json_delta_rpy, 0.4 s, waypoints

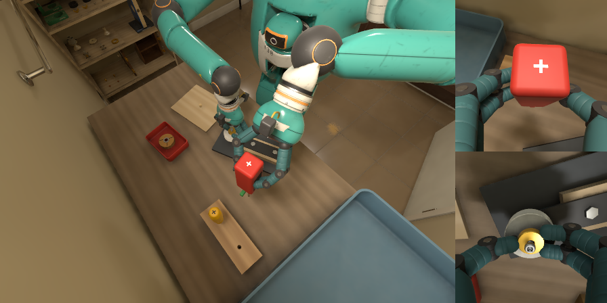R 469 -4 68, 0 1 -100, 9 100 1, 20, tips 0 -21 129, 12 17 130, -12 16 131. L 640 167 287, 70 -4 -71, -8 -100 -2, 36, tips 0 32 146, 12 -21 146, -12 -21 146. Base. Camera 772 230 675, -34 -30 -89, -55 83 -7

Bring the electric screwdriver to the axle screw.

{"right": {"position": {"x": -0.5, "y": -0.1, "z": 0.0}, "grip": 0.23, "thumb": {"thumb_x": 0.0, "thumb_y": -5.2, "thumb_z": 0.7}, "index": {"index_x": 0.0, "index_y": 4.5, "index_z": 0.2}, "middle": {"middle_x": 0.0, "middle_y": 4.6, "middle_z": 0.2}}, "left": {"position": {"x": -0.2, "y": 0.1, "z": 0.8}, "grip": 0.17, "thumb": {"thumb_x": 0.0, "thumb_y": -26.9, "thumb_z": -8.9}, "index": {"index_x": 0.0, "index_y": 20.1, "index_z": -8.0}, "middle": {"middle_x": 0.0, "middle_y": 19.6, "middle_z": -7.5}}}
